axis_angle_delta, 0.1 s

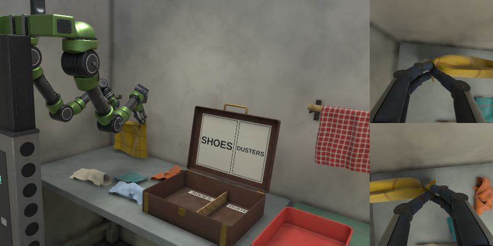R 692 -10 1056, 38 0 -92, 0 -100 0, 0, tips 0 -6 147, 12 6 148, -12 7 147. L 691 198 1054, 38 0 -92, 0 -100 0, 0, tips 0 6 146, 12 -6 147, -12 -7 146. Base. Camera -783 -1378 1532, 80 56 -23, 58 -81 5

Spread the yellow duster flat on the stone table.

right position: -2.1 0.0 -1.8; rotation: 0.03 1.00 0.00 2.1; thumb: 0.0 1.7 -0.8; index: 0.0 -1.3 -0.6; middle: 0.0 -1.2 -0.5
left position: -2.1 0.0 -1.7; rotation: 0.03 1.00 0.00 2.1; thumb: 0.0 -1.5 -0.7; index: 0.0 1.1 -0.5; middle: 0.0 1.1 -0.5
base: 0.0 0.0 0.0
